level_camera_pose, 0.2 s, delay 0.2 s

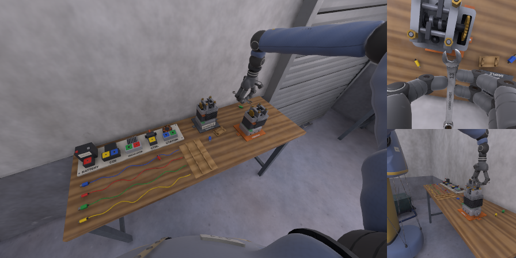R 335 586 785, 0 100 0, -85 0 -53, 10, tips 0 -17 158, 15 16 159, -15 15 160. Base. Head -4 47. Camera 800, 0 74 67, 100 0 0
R584646446500600500415500447010t500500500i500500500m500500500 B500500500 E500500

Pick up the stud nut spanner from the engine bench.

R584649446497600498414497449000t500506497i500496498m500494496 E501500
